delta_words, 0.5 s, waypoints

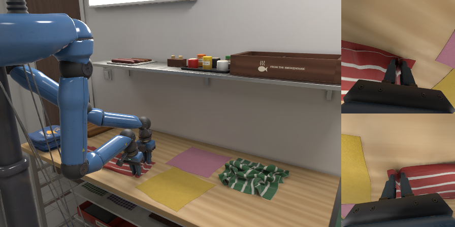R -185 706 1250, 12 96 24, -92 2 39, 17. L -143 708 1380, 3 100 6, 92 0 -40, 17. Base. Camera 724, -1 30 95, 100 2 0

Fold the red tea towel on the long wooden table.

R down 2 tipaway 0 close 9 L left 1 down 3 tipaway 0 close 10 B500500500
